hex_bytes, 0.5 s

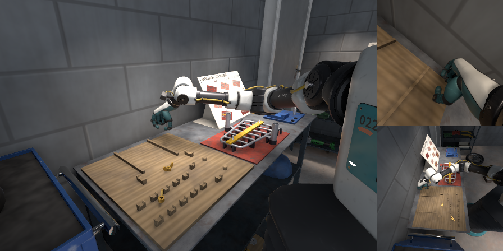R -129 328 810, -4 99 -10, -84 2 54, 19, tips 17 23 106, 17 70 108, 7 44 74, -10 40 66, -21 39 59. Base. Camera 393, -1 36 93, 100 2 0

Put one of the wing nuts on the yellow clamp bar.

80080080080080080043E7FA64D8BD7F09978AB800800800800800800800800800800800800
